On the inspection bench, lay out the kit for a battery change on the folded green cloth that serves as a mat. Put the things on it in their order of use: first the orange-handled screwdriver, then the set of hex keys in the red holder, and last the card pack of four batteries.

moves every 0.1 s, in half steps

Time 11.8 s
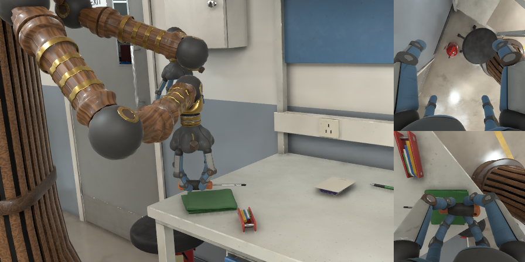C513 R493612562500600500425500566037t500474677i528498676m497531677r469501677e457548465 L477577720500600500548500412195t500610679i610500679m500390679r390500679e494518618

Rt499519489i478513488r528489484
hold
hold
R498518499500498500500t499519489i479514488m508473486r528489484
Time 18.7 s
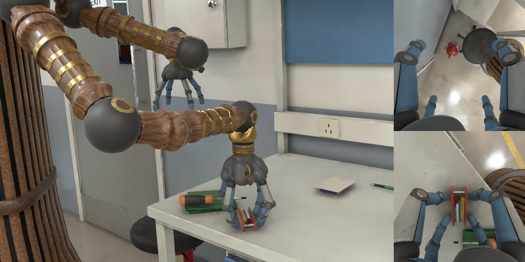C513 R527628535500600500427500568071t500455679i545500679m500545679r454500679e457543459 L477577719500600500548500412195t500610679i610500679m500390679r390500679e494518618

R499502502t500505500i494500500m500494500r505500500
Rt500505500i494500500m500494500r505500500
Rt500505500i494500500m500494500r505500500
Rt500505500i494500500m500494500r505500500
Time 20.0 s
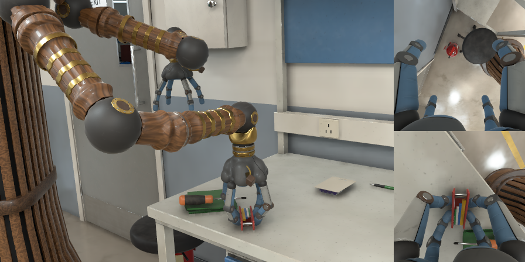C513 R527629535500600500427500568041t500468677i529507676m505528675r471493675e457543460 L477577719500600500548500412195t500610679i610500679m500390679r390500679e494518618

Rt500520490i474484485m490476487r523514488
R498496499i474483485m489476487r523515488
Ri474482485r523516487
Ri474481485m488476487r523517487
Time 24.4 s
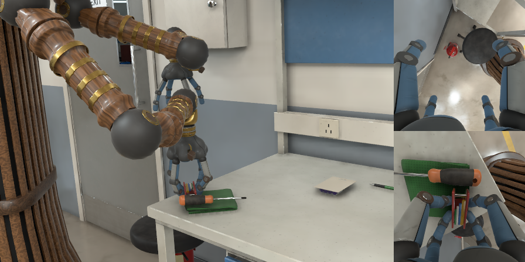C513 R488624582500600500420500560041t500468677i529507676m504529676r470494676e464553480 L477577720500600500548500412195t500610679i610500679m500390679r390500679e494518619

Rt502521489
Rt502521489
Rt503521489
Rt502516492i477484488m487479489r520514490
Rt501506497i493496497m496493497r507504497
R497496501t500499500i501500500m500501500r499500500
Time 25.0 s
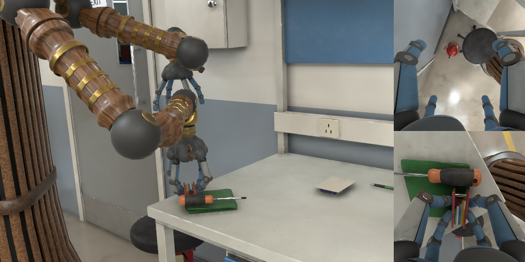C513 R488624582500600500420500560042t500467677i530508676m505530676r470493676e464553480 L477577720500600500548500412195t500610679i610500679m500390679r390500679e494518619

Rt500499500
R498496499t500498500i502498500m499502500r498501500
R498494499t500498500i502498500m499502500r498502500
Rt500494500i508497500m498508500r493503500
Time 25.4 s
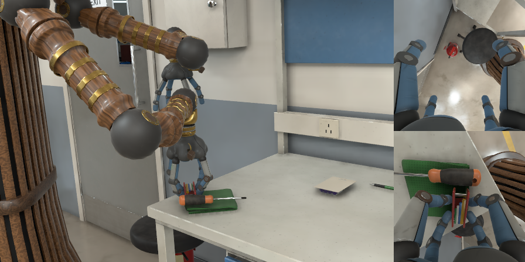C513 R488623582500600500420500560049t500464677i533508677m505533677r467494676e464553480 L477577720500600500548500412195t500610679i610500679m500390679r390500679e494518619

Rt500490501i511495501m496512501r489505502
Ri512493502m496510502r487506503
Rt500496501i506495502r493504502
hold
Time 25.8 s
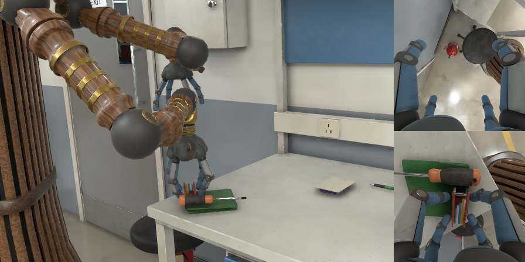C513 R488623582500600500420500560068t500456678i544501679m501543678r456500678e464553480 L477577720500600500548500412195t500610679i610500679m500390679r390500679e494518619

R498494499t500496501i504499501m499505501r496501501
R498478499t500490500i510500500m499511500r491500500
R500458500t500485500i515500500m499516500r485500500
R507434500501500498500t500488500i513500500m500514500r487500500
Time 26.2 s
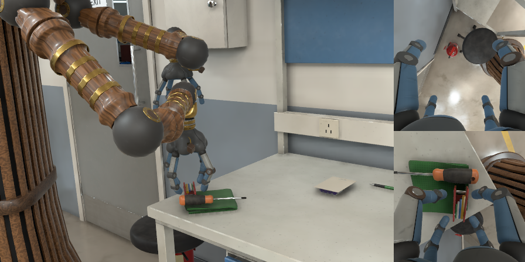C513 R488617582500600501420500560092t500444679i555500679m500555679r445500679e465552480 L477577720500600500548500412195t500610679i610500679m500390679r390500679e494518619

R521420502502502497500
R548426501502502497500
R575442502503502495500
R594466503505504496500
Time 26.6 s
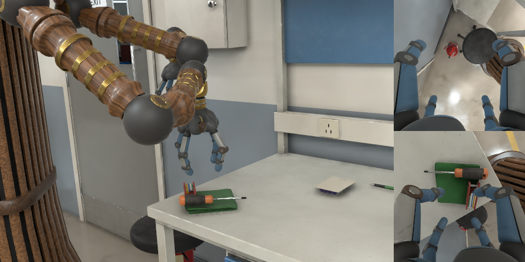C513 R501602583503600503421501562101t500440679i560500679m500561679r440500679e472546480 L477577720500600500548500412195t500610679i610500679m500390679r390500679e494518619

R604486502506504494500
R604496502506504494500
R604498502506504494500
R604498502506504492500
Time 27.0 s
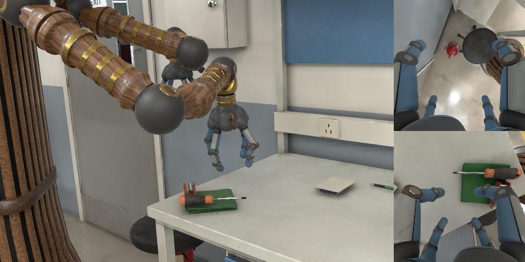C513 R525601584506600507423500564101t500440679i560500679m500561679r440500679e477541484 L477577720500600500548500412195t500610679i610500679m500390679r390500679e494518619

R605498501506504492500
R605500501507502493500
R607500502507502493500e528474526
R607500502506504492500e530472530
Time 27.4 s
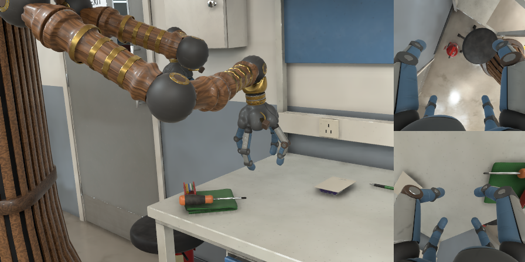C513 R549601585510599511424500565101t500440679i560500679m500561679r440500679e483536489 L477577720500600500548500412195t500610679i610500679m500390679r390500679e494518619

R604498502506504492500e530476534
R604498502506504492500e529478539
R605500501506504492500e528476545
R605500501507504490500e529476550
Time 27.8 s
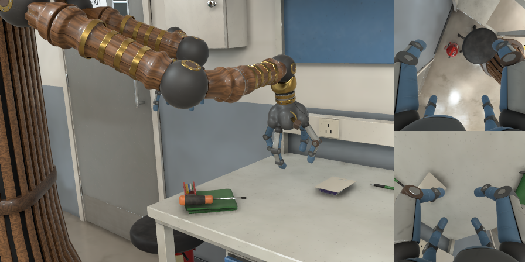C513 R573601586514598515426500567101t500440679i560500679m500561679r440500679e490530498 L477577720500600500548500412195t500610679i610500679m500390679r390500679e494518619

R605502501507504490500e529476558
R603508501506504492500e529474568
R595514501504504493500e527472575
R575520499504502493500
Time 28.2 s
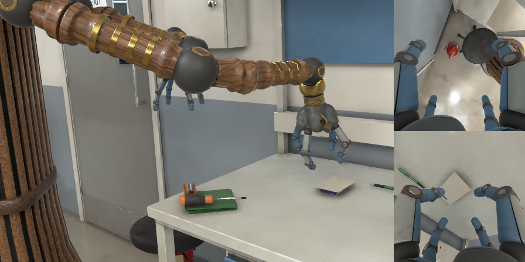C513 R595604587517597519428499569101t500440679i560500679m500561679r440500679e497523512 L477577720500600500548500412195t500610679i610500679m500390679r390500679e494518619

R552520498
R524514497501502496500
R505504496
R498500496
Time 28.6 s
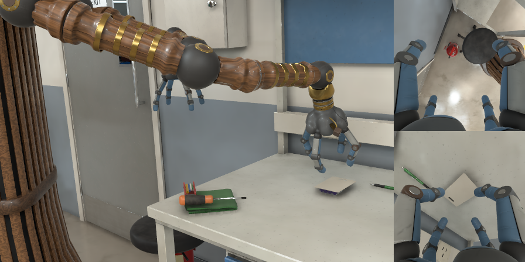C513 R601606587519596520428500570101t500440679i560500679m500561679r440500679e498522519 L477577720500600500548500412195t500610679i610500679m500390679r390500679e494518619

hold
hold
hold
hold
R494498498
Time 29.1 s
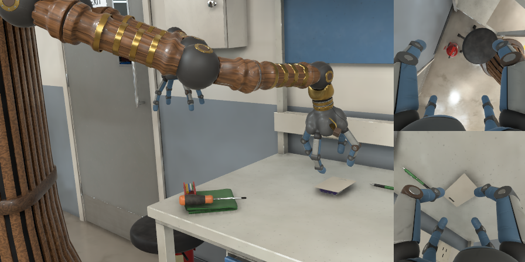C513 R601606587519596520428500570101t500440679i560500679m500561679r440500679e498522519 L477577720500600500548500412195t500610679i610500679m500390679r390500679e494518619

hold
hold
hold
Rt500498500i493500502m500502500r483500501
hold
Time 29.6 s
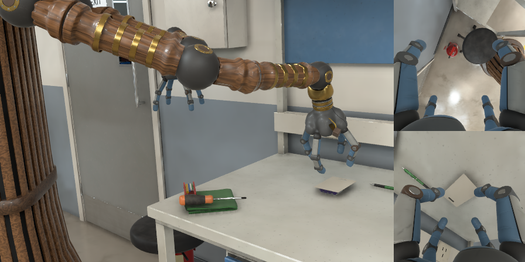C513 R600606587519596520428500570102t500439679i560500679m500561679r437500679e498522519 L477577720500600500548500412195t500610679i610500679m500390679r390500679e494518619

Ri484500497r483500500
Ri483500496r485500500
Ri483500495r488500500
Ri484500494r491500500
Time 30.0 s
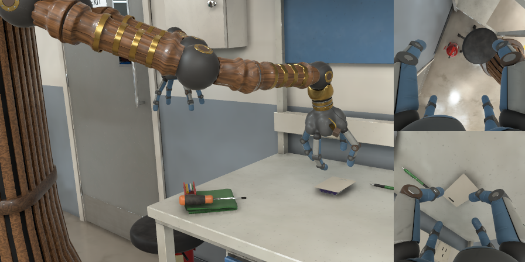C513 R600606587519596520428500570105t500438679i541500677m500562679r415500680e498522519 L477577720500600500548500412195t500610679i610500679m500390679r390500679e494518619

Ri484500494r493500500
Ri485500493r494500500
Ri485500492r494500500
Ri486500492r494500500
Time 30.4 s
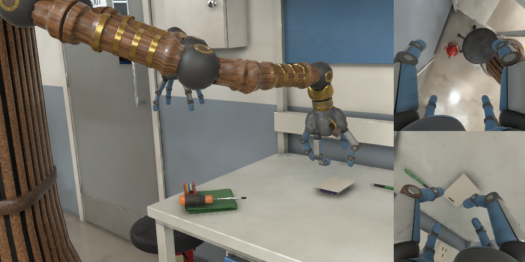C513 R600606587519596520428500570105t500438679i523500669m500562679r408500680e498522519 L477577720500600500548500412195t500610679i610500679m500390679r390500679e494518619

Ri486500491r495500500
Ri487500490r495500500
Ri488500490r495500500
Ri488500489r495500500
